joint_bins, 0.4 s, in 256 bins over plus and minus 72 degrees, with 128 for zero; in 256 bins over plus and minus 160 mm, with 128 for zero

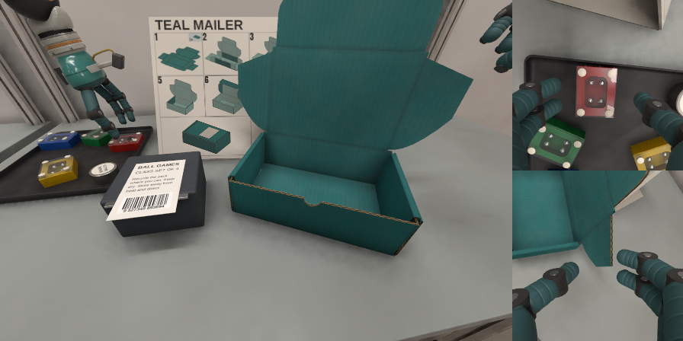R joints 118 74 -113 108 -70 36 -124, 518 -177 237, 36 39 -85, 93 -20 31, 37, tips 0 -28 145, 12 27 146, -12 27 146. L joints 88 72 -111 65 -50 56 -156, 526 451 65, 9 -19 -98, -88 -48 1, 72, tips 0 45 146, 12 -43 147, -12 -44 147. Torso joints 486. Base. Head 16 37. Camera 192 24 257, 77 22 -60, 27 -96 0

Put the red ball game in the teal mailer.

128 128 128 128 128 128 128 77 128 128 128 128 128 128 128 128 128 128 128 128 128 128 128 128 133 128 124 128 128 132 128 128 132 128 128 128 128 128 128 128
